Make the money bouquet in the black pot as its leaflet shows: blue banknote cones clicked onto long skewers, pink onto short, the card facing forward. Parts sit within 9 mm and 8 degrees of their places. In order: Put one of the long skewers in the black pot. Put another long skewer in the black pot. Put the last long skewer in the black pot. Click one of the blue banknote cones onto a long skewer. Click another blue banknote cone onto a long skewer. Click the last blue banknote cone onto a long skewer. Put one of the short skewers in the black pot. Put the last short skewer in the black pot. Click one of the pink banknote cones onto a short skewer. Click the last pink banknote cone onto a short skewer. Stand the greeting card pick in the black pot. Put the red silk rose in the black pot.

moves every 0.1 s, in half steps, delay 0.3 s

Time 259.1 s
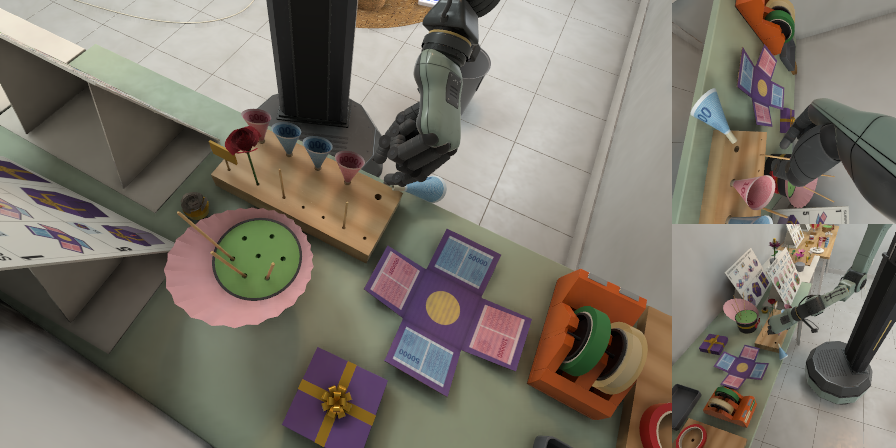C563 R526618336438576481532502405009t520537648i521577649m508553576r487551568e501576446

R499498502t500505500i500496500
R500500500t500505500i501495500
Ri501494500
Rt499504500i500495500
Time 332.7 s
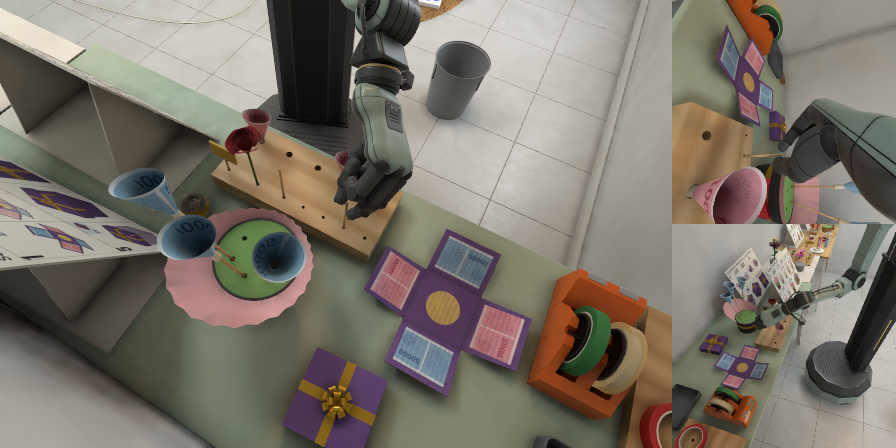C563 R511625323450576459548485413003t519540648i521572650m508553589r486548580e492579451

R500500500
R499502497
hold
hold
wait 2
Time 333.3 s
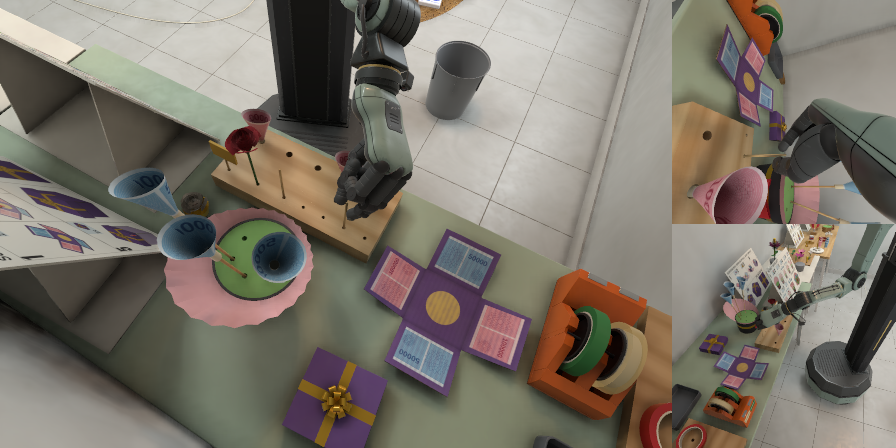C563 R511625323450576459548485413003t519540648i521572650m508553589r486548580e492579451

R501500503
hold
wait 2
Rt500502500i500497500
Rt500504500i500496500
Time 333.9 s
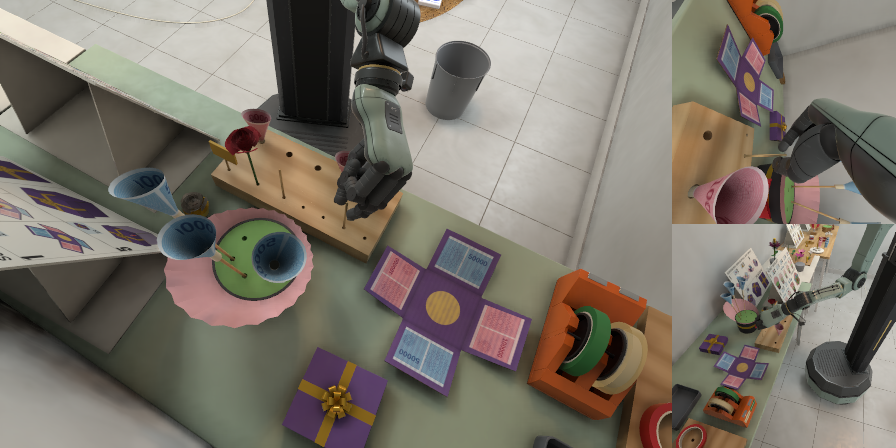C563 R511625323450576459548485414003t519540648i521572650m508553589r486548580e492579452

Ri500495500
Rt500504500i500495500
Rt500503500i501495500
Rt500503500i501495500
Rt500499500i500498499
Rt501504499i501495498m500500498r500500498
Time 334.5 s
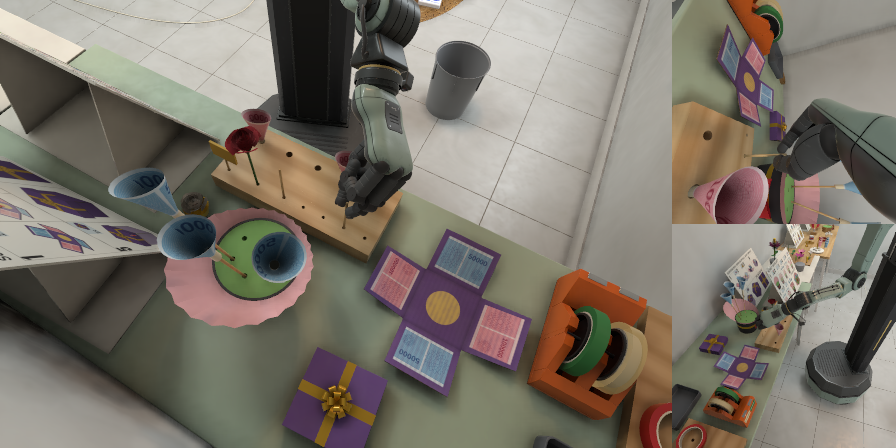C563 R511625323450576459548485414000t519544648i522567650m508553589r486548580e492579452

Rm500500496r500500496
Rt501506498
Rm500500496r500500496
Rm500500496r500500497
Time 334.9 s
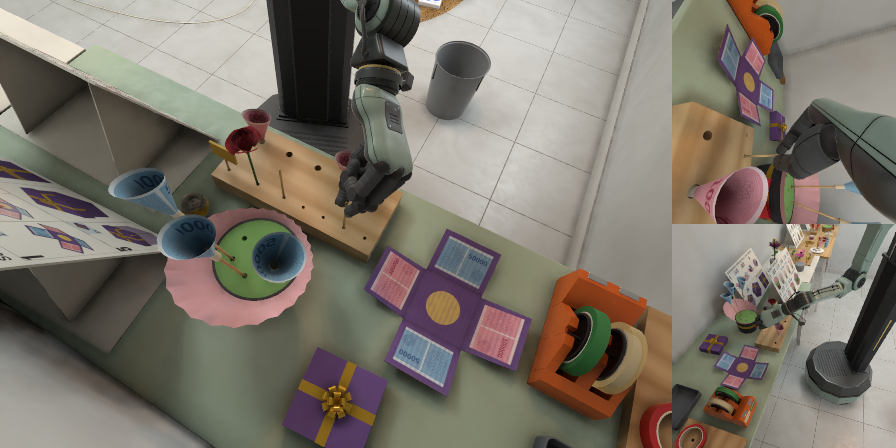C563 R511625323450576459548485414000t519544649i522564650m508553589r486548580e492579452

Rr500501497
hold
R499498502
R499494502t501504499m500500499r500501499
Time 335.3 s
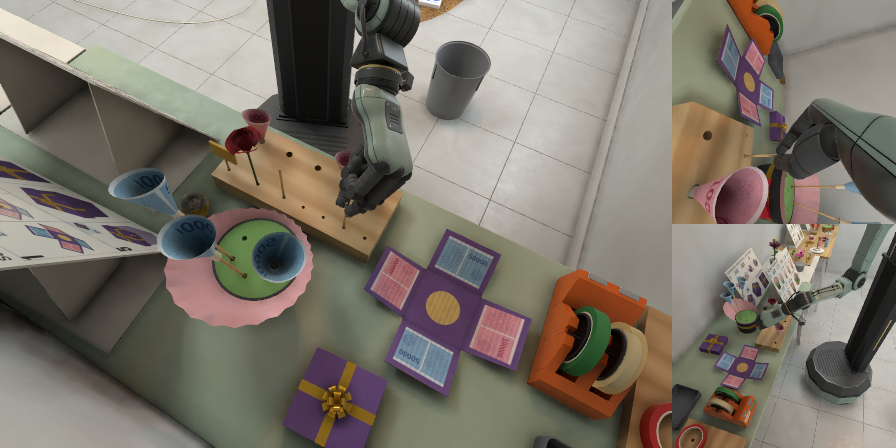C563 R511625323450576459548485414000t520546648i523564650m508553583r486549574e492579452

R499490502
R500482500
R500472500
R500466500
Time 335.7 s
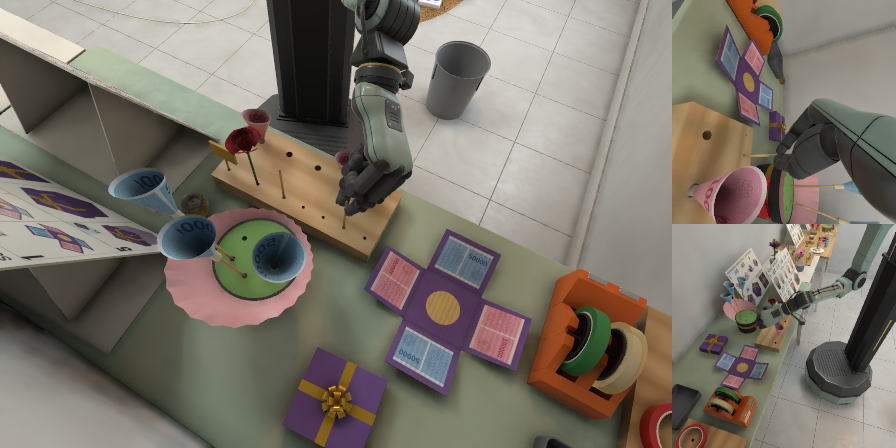C563 R511625323450576459548485414000t520545648i523564650m508553581r486550572e491579452

R500466500
R498474499
R498488499
hold
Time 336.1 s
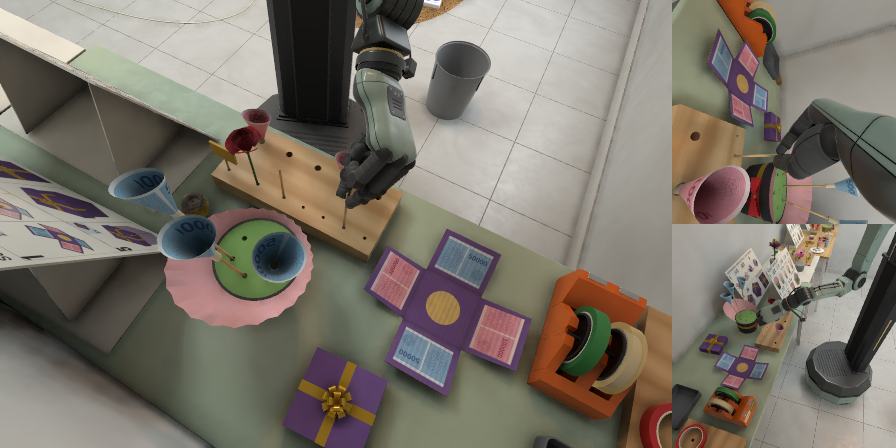C563 R511618323450576459548485414000t520545648i523564650m508553581r486550572e491579452

hold
R497480492502498505500
R491456481502496510500
R483440469504492512500
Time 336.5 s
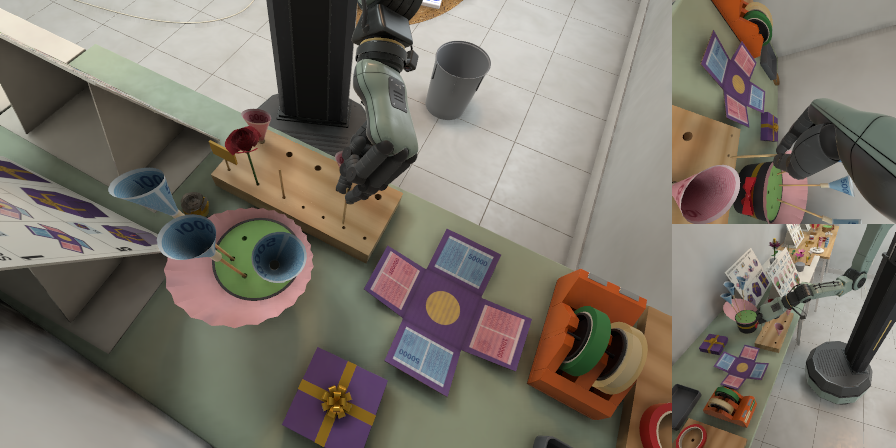C563 R511616323450576459548485414000t520545648i523564650m508553581r486550572e491579452

R476436460504490517500
R471446455503488519500
R472464454502488520500
R469488455504488521500
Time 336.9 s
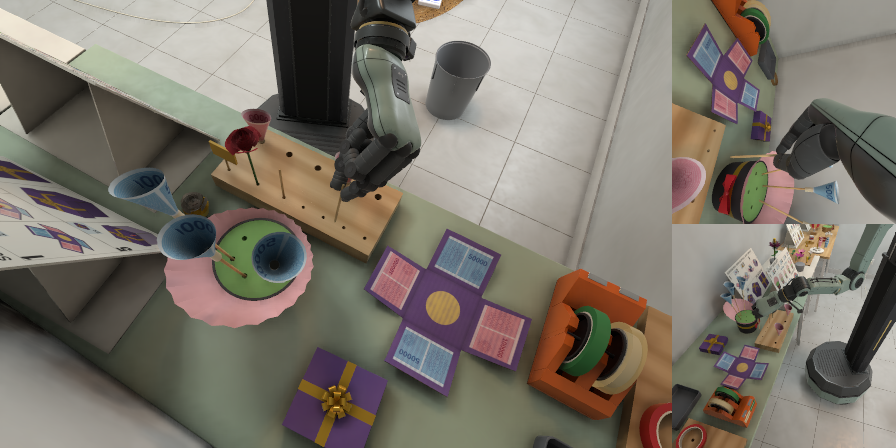C563 R508606318446573458553491416000t520545648i523564650m508553581r486550572e492578448

R471506455505488519500
R472520463502490516500
R479524472501492513500
R488516487
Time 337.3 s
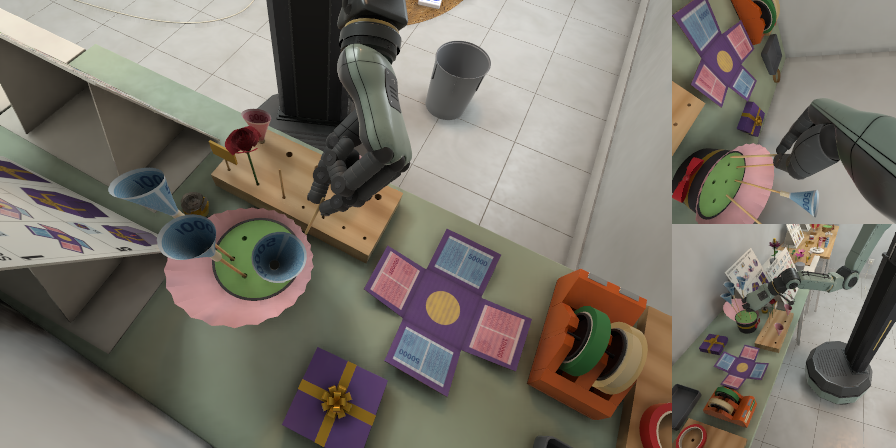C563 R501600308439565455561502421000t520545648i523564650m508553581r486550572e493575438

hold
R502500501
hold
hold
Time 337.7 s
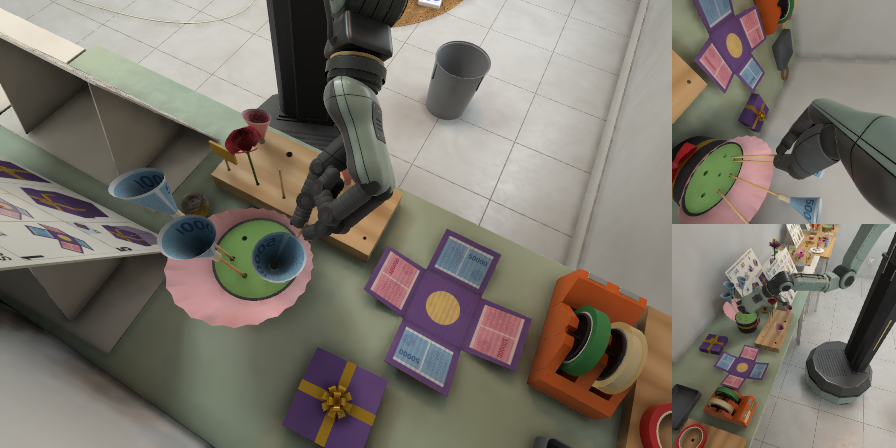C563 R497603302436561453564508424000t520545648i523564650m508553581r486550572e493574434

R497508501496500498500
R495518502494498498500
R493520501
R493516501498500499500
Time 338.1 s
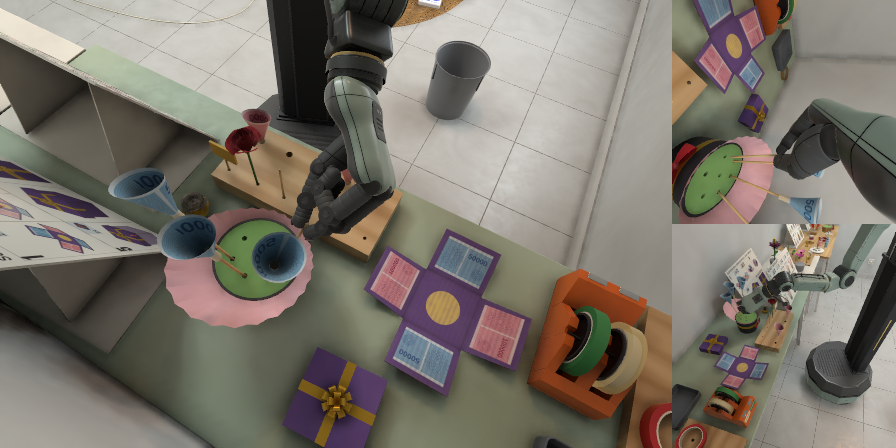C563 R498603302436561452564507424000t520545648i523564650m508553581r486550572e493574434

R494516500
R493520501
R491524501
R490530502
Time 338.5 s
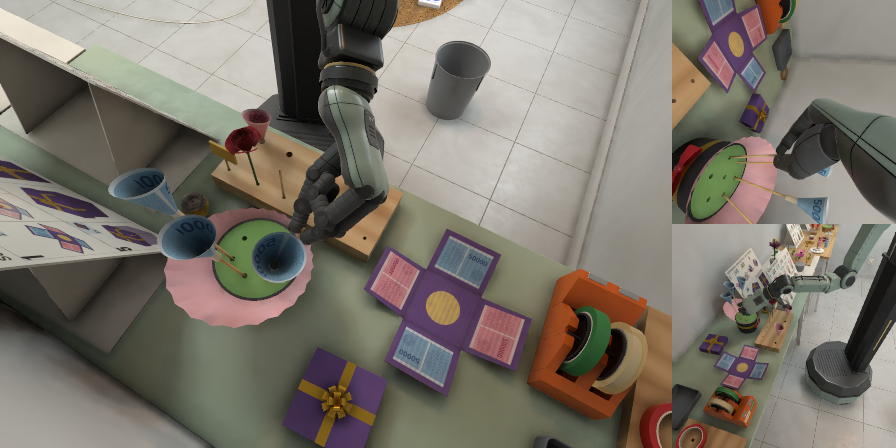C563 R496607303437560451565505424000t520545648i523564650m508553581r486550572e492574436

R490532502
R491528501
R494516500
hold
